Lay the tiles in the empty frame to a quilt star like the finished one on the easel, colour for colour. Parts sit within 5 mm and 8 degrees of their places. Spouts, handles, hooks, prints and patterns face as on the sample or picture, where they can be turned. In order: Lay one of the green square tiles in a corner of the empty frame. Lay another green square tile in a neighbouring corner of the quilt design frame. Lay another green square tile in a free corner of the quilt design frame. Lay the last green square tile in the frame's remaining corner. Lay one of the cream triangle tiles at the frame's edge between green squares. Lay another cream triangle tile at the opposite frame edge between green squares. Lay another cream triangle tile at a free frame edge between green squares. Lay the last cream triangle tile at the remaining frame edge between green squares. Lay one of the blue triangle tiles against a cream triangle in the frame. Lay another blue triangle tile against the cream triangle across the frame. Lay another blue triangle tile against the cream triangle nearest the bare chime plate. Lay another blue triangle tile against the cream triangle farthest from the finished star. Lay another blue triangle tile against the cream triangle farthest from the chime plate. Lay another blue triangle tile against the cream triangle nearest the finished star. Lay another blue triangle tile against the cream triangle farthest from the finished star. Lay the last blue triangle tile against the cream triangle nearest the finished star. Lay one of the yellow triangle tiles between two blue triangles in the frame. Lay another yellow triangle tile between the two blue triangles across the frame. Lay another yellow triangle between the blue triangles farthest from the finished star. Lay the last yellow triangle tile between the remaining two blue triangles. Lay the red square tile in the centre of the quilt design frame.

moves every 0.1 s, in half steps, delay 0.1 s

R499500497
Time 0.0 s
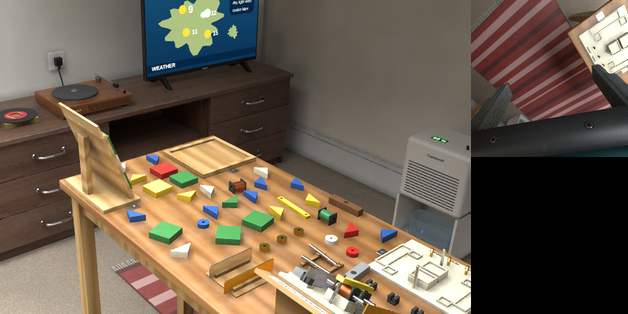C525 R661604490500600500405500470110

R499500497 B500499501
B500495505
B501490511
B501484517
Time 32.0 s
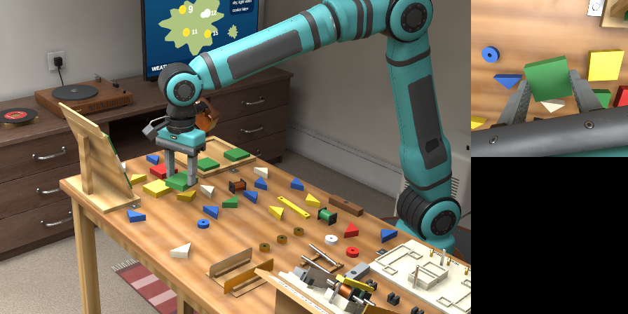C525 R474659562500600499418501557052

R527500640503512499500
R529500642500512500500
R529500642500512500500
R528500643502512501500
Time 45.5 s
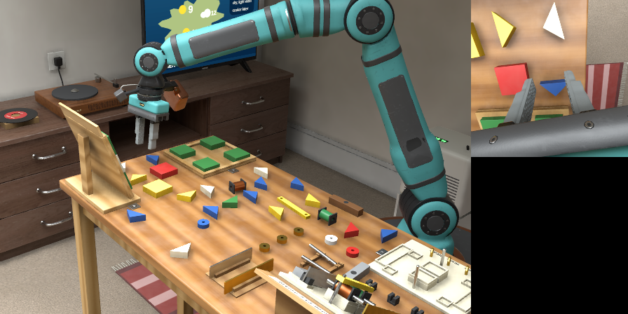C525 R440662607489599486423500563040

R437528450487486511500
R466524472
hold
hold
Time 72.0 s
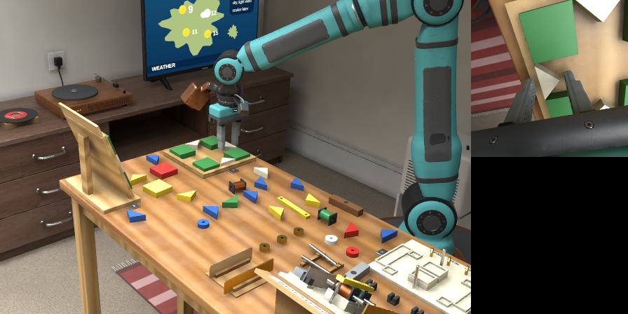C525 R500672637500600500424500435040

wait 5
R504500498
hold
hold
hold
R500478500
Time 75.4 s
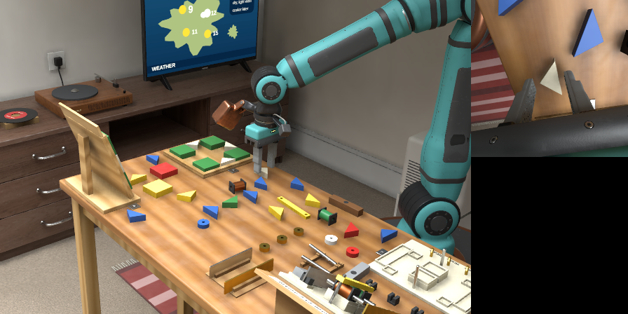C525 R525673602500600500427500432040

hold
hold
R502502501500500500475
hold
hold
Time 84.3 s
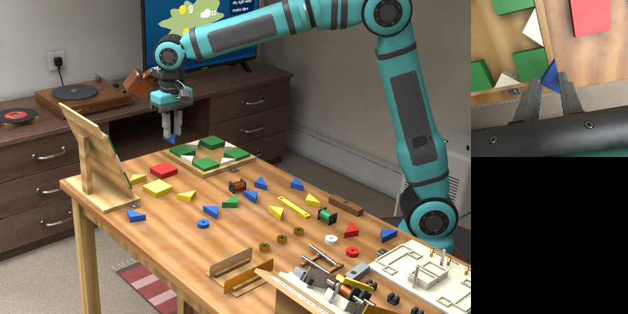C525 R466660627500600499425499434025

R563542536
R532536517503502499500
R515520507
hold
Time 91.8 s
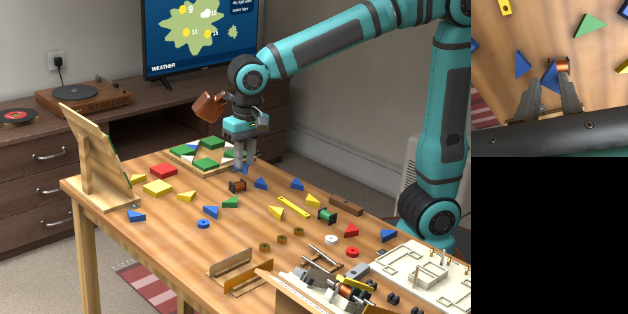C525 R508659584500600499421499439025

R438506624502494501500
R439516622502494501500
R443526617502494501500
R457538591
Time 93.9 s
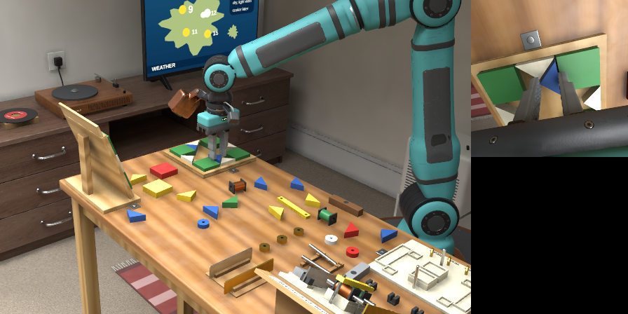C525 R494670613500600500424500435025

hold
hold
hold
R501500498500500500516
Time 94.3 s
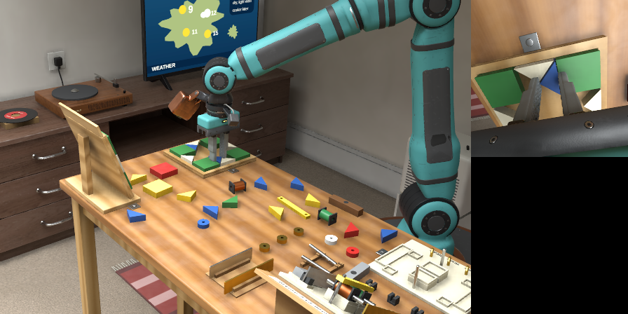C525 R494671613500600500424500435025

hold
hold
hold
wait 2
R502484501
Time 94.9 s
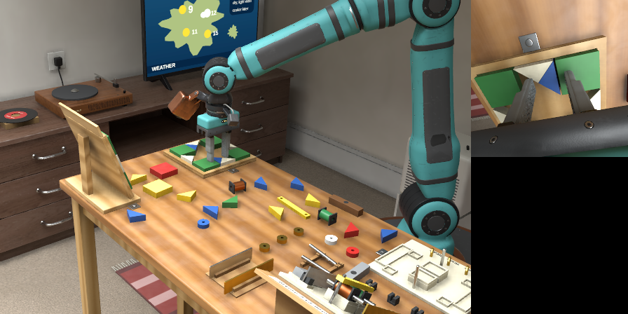C525 R494671613500600500424500435041

R507468497500502500500
R520454482500510500500
R540454461500520500500
R561464439500530500500
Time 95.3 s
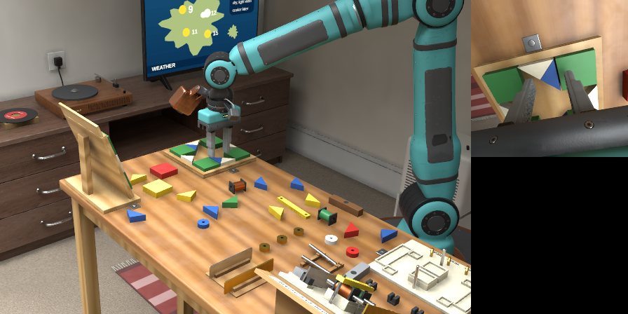C525 R496665611500600500421500438041

R577476420500534500500
R586490412500536500500
R589498407500536500500
R591508408500536500500
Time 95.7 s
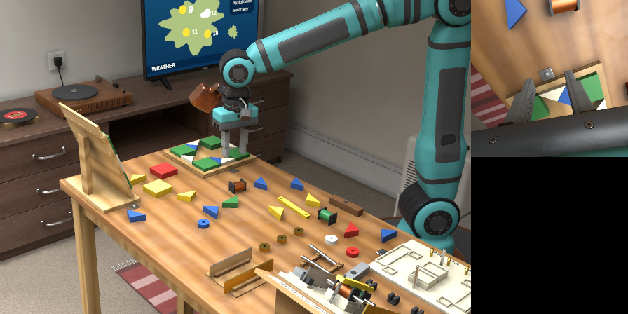C525 R508662598500600500411500455041

R586516412500536500500
R569524429500530500500
R548530452498524499500
R527526474498516499500
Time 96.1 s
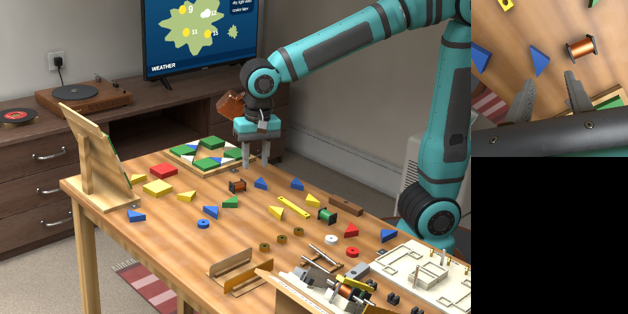C525 R520665586500600501404500471041

hold
hold
hold
hold
R502512501
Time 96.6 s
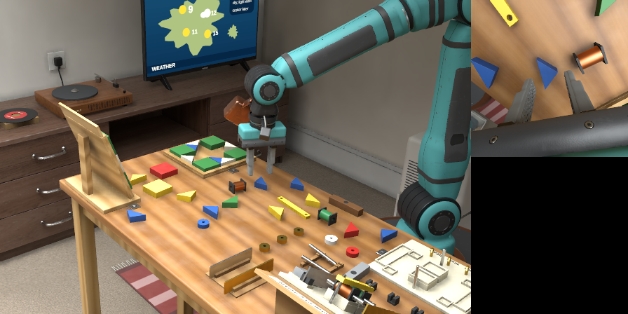C525 R521667584500600500403500475041

R502524501
R502534501
R502534501
R502528501
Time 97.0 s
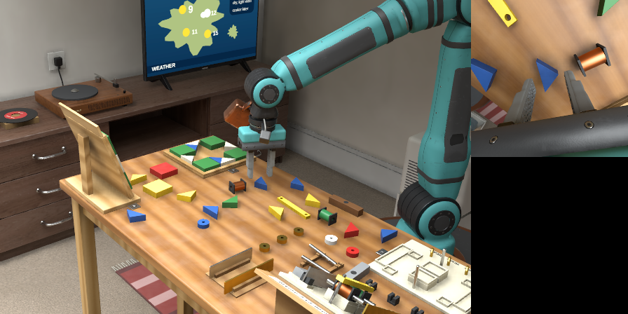C525 R521670584500600500403500475041

hold
hold
R503504499
R501502498500500500475
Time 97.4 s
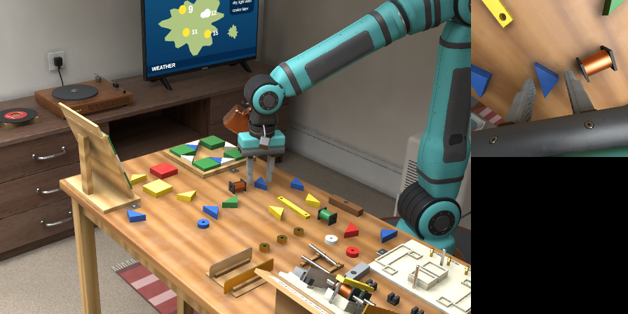C525 R521673584500600500403500475041

hold
hold
hold
hold
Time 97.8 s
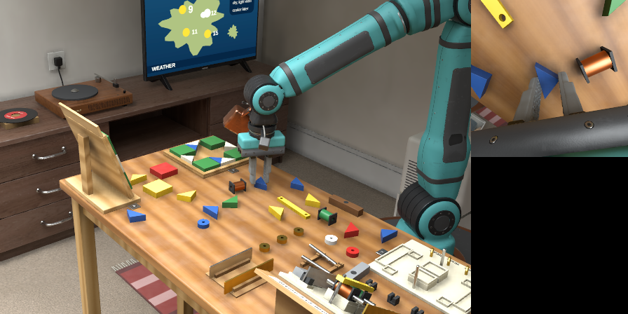C525 R521673584500600500403500475025

hold
R502476501
R500450504
R490430520500490500500
R476428539500480500500
R457442567500470500500
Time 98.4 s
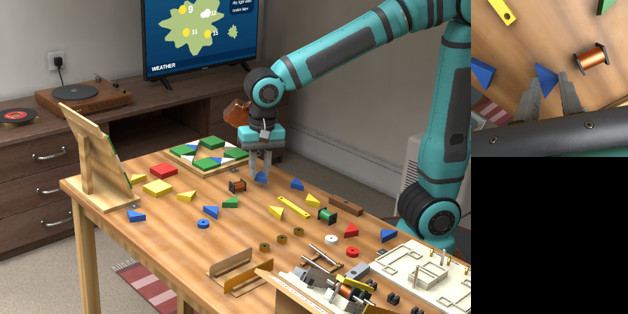C525 R520666586500600500404500472025

R440460590500466500500
R430478607500464500500
R426494614502464501500
R425510616501464503500
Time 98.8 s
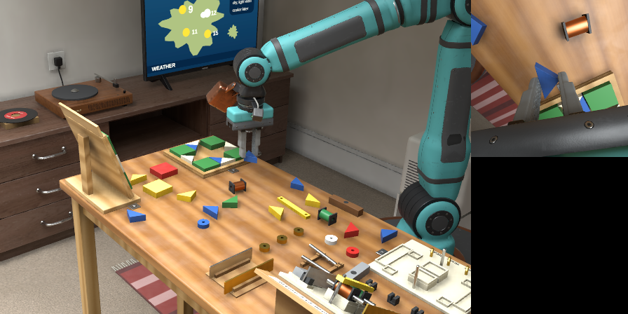C525 R511659599501600499411500455025

R431526610501464503500
R445536586502468501500
R465542558502474501500
R482532529
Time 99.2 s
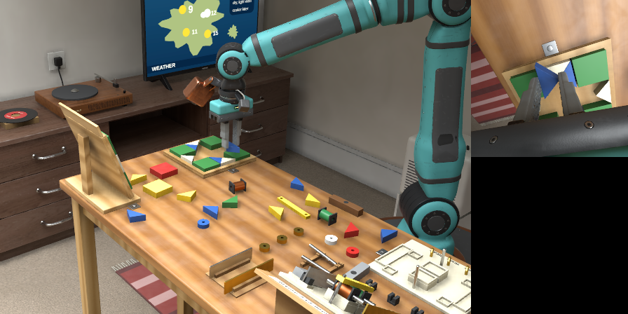C525 R500663616500600499421500439025

hold
hold
hold
hold
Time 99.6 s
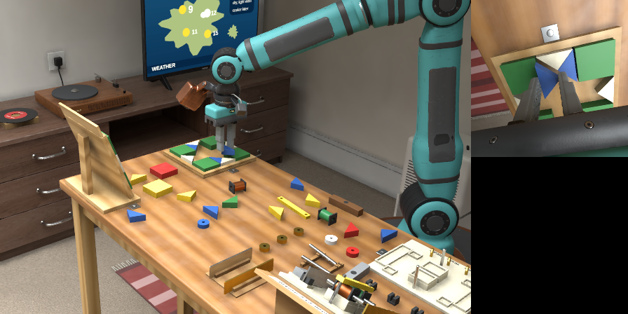C525 R498666618500600500424500435025

R503504499
R503506499500498500500
R503510499
R503514499
R503516499
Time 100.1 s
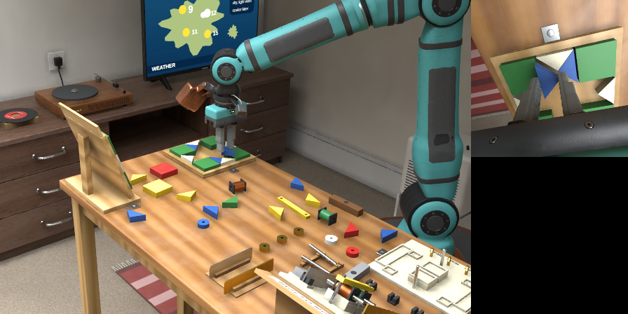C525 R499667618500600500424500435025

R503516499
R503516499
R503516499
R505514499
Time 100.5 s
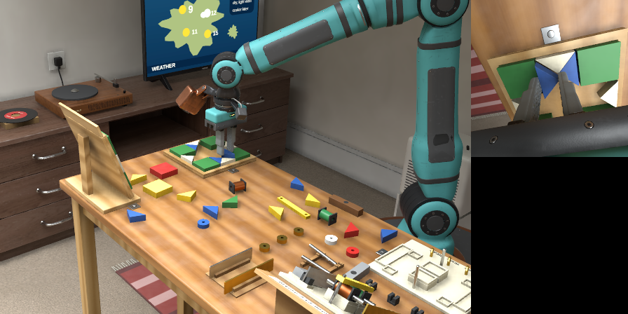C525 R499669618500600500424500434025

R507512497
hold
R505504499
hold
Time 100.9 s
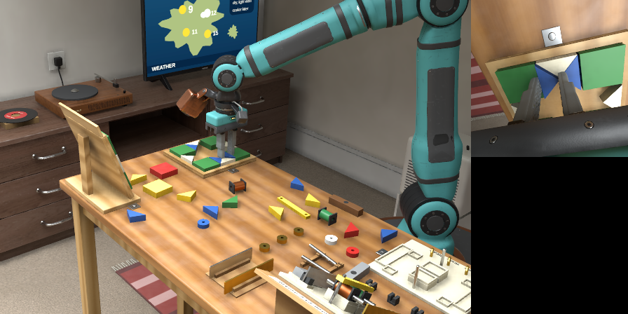C525 R499671618500600500424500435025

hold
R503500499500500500515
hold
hold
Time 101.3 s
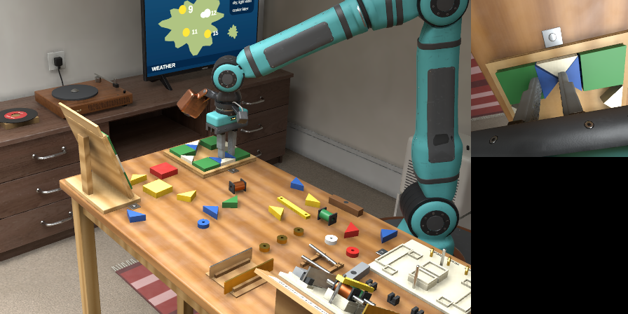C525 R499671618500600500424500435040

hold
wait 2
R503484499
R505468496500498500500
R522454479500486500500
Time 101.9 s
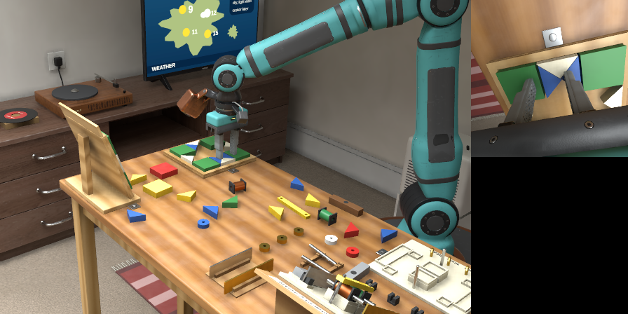C525 R499670618500600500424500435040

R546454455500474500500
R573464430500462500500
R591476412499456502500
R600488402499454502500
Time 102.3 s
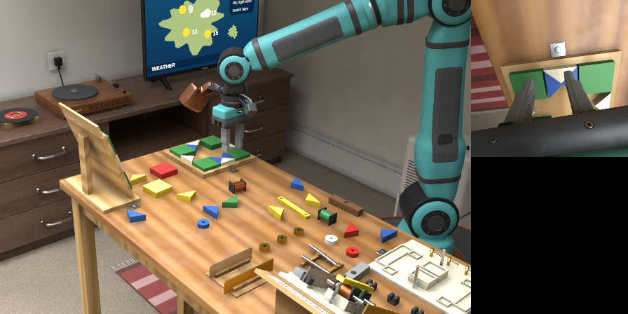C525 R507663610500600500434500424040

R605496397500454500500
R606500396500454500500
R606500396498454499500
R606500396498454499500
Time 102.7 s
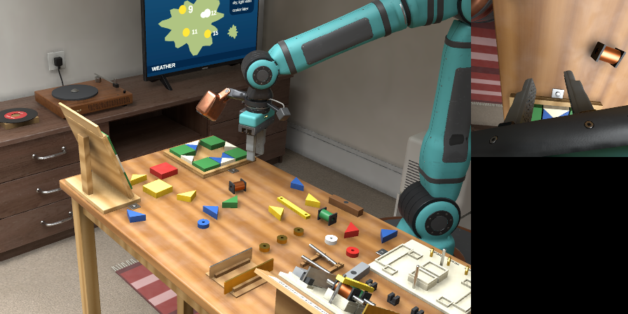C525 R523662594500600501456500410040

R606502396498452499500
R606502396498452499500
R606502396498452499500
R607502397498454499500
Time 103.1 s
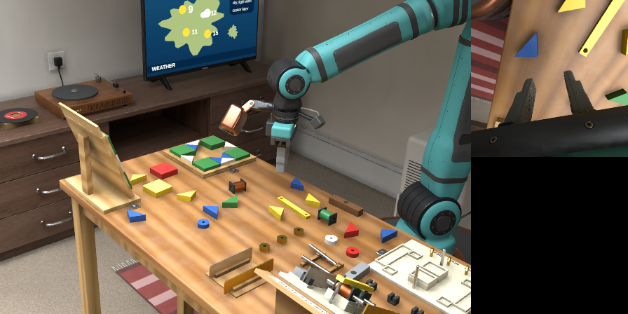C525 R539662578500600501481500402040

R606502396498454499500
R607502397498454499500
R606502396498452499500
R606502396498452499500
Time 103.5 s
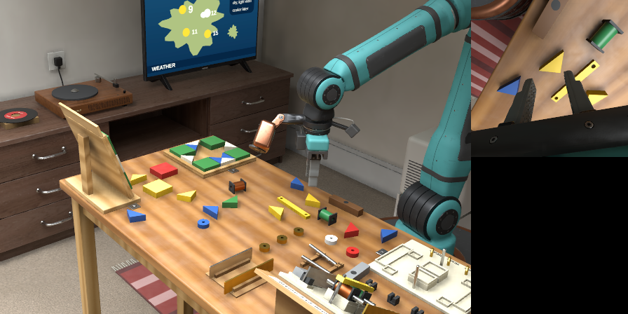C525 R556662561500600501507501400040

R606502396498452499500
R606502396498454499500
R606502396498454499500
R605510397497454498500
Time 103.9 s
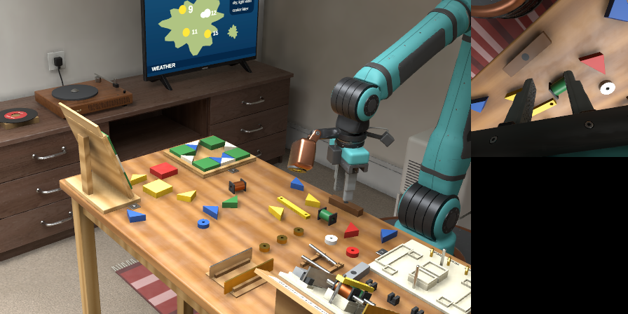C525 R572662545499600501533501405040

R601516400497454498500
R581526421498460499500
R558530444498468499500
R533526469
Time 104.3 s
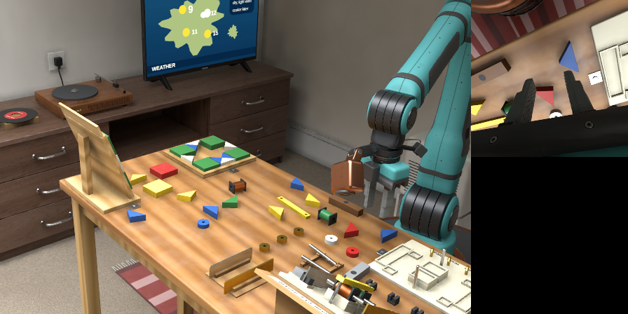C525 R587664530499600501554501416040

hold
hold
hold
hold
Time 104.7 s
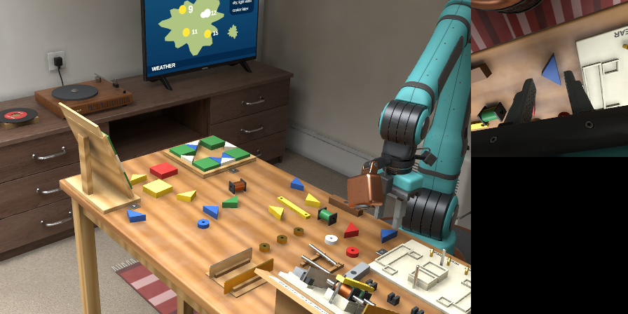C525 R590667527500600500559500419040

hold
hold
R499502502
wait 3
R502514501500496500500
R502526501500494500500
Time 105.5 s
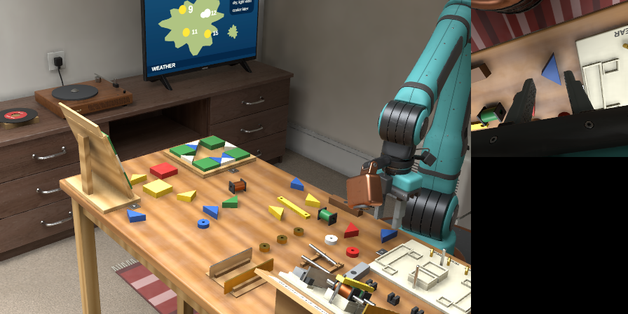C525 R589667527500600500559500419040

R502534501
R502534501
R502526501
R501518503
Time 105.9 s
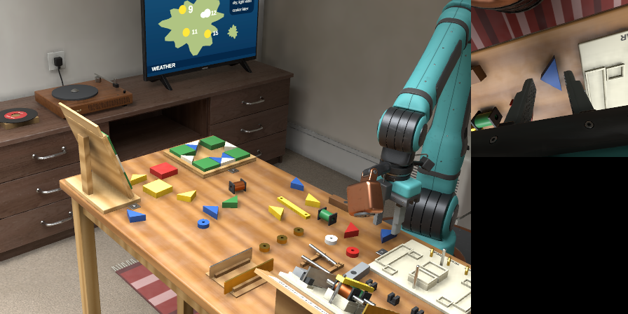C525 R589672527500600500561500421040

hold
hold
hold
R502502501500500500475
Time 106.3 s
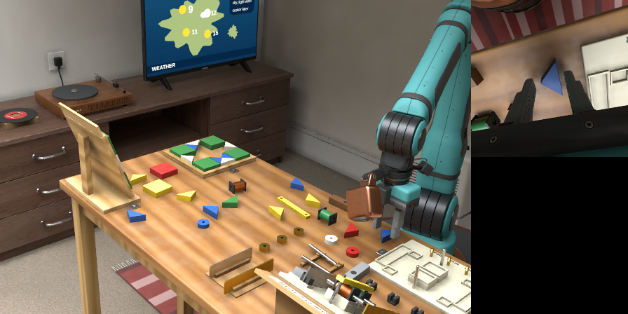C525 R589673527500600500561500421040

hold
hold
hold
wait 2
R500476500
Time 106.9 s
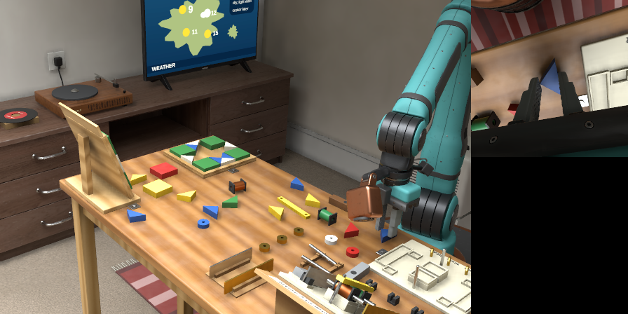C525 R589673527500600500561500421025

R498452503
R486430519
R468428541
R445440567500498500500
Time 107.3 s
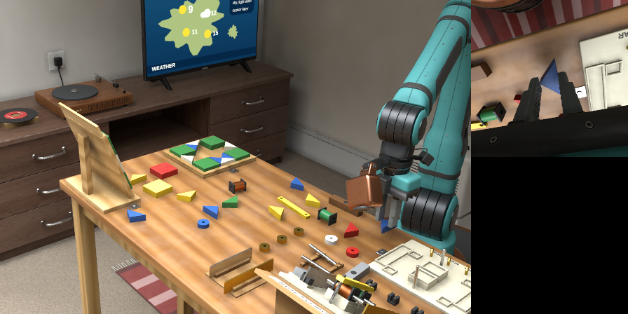C525 R587664529500600500561500421025

R424460590
R413478604
R406490612
R404498615502498501500
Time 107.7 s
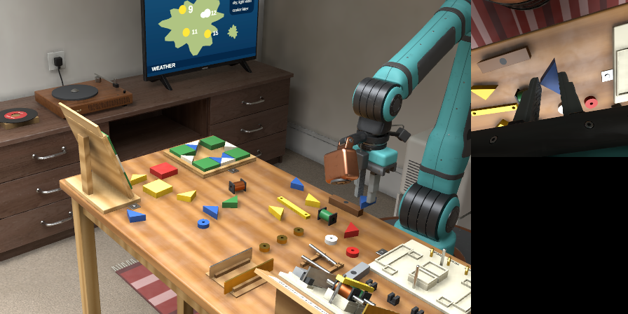C525 R575659544501600499562499421025

R404500615
R404502615
R404502615
R403502617502498501500
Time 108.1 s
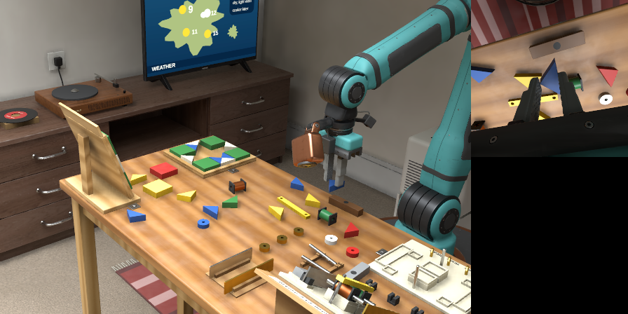C525 R560659562501600499562499422025

R403504617
R401504616
R401502616502498504500
R401502616
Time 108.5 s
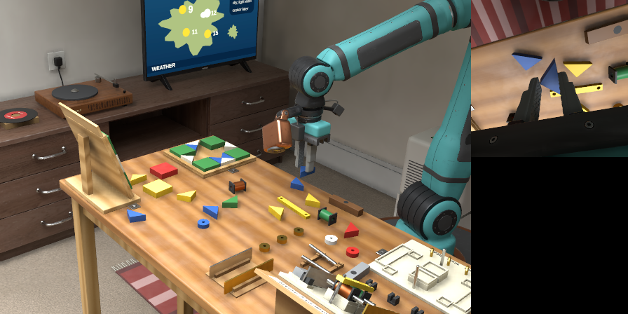C525 R544659580501600499563498422025

R403502617
R403504617502498501500
R403504617
R404504615
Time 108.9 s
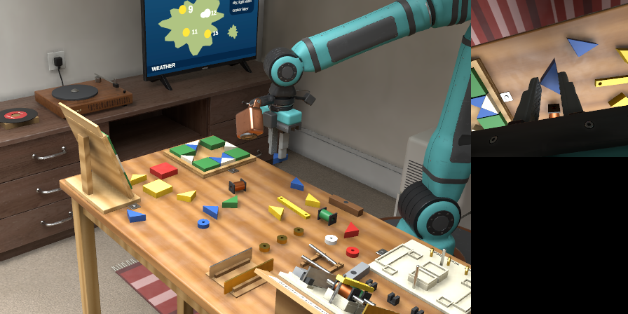C525 R529659598500600499564499423025

R404504615502498501500
R404504615
R404506615
R405516613503498499500
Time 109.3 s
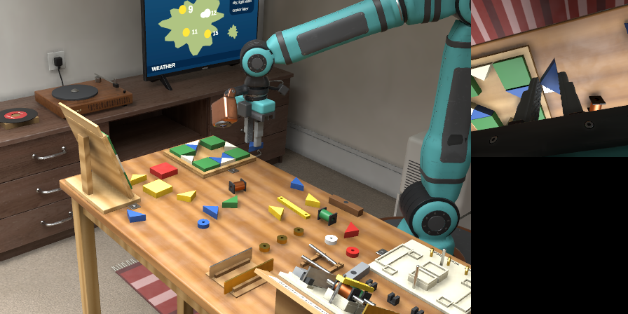C525 R513659616500600499564499423025

R408528608
R429540586
R451544557502498501500
R476534528
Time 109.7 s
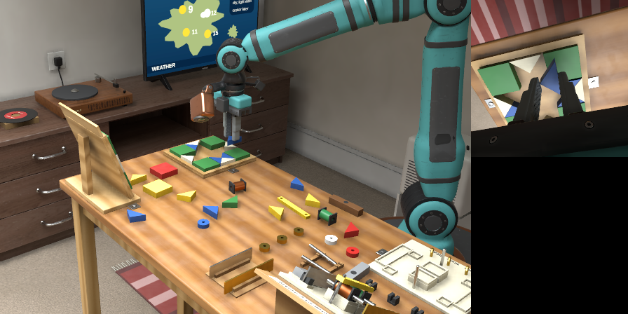C525 R501664631501600499565499424025

hold
R498508503
hold
hold
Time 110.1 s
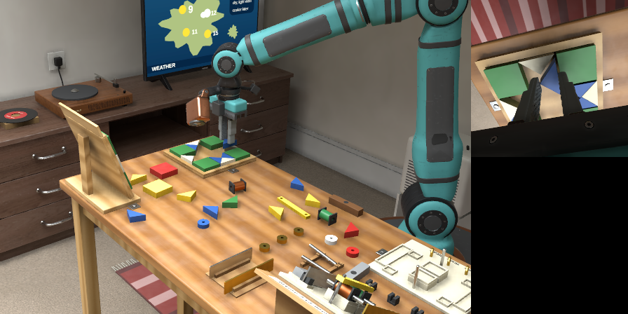C525 R500666632500600500565500424025

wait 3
R503500499
hold
hold
R504502498
R504506498
R503510499500502500500
R503514499
R503516499
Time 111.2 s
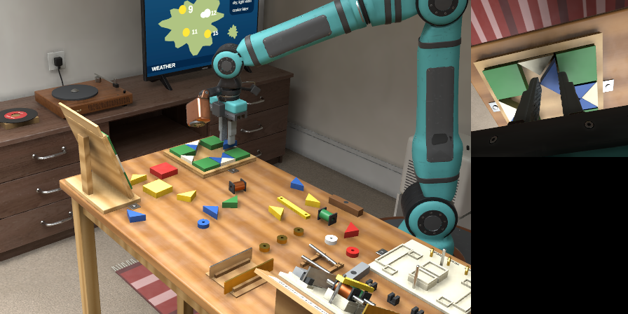C525 R500667632500600500565500424025

R503516499
R503516499
R503516499
R505514499
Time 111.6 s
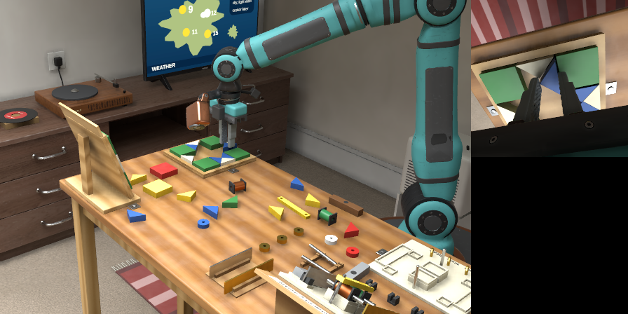C525 R500669632501600500565499424025

R507510500
hold
hold
hold
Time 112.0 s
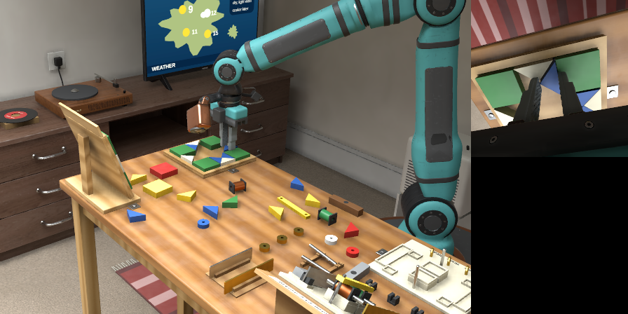C525 R500671632500600500565500424025

R503500499500500500516
hold
hold
hold
